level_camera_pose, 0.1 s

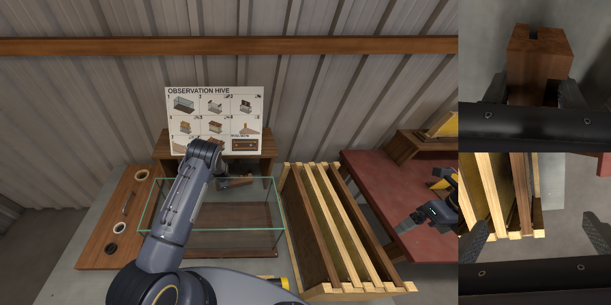R 528 489 191, 0 100 0, 100 0 1, 110. L -29 851 589, 8 96 26, -24 -23 94, 47. Base. Camera 890, 0 71 71, 100 0 0
R632622298500600500600500501110 L493713397508596526476477594047 B500500500

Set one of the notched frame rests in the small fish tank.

L491709395508596526474477594037
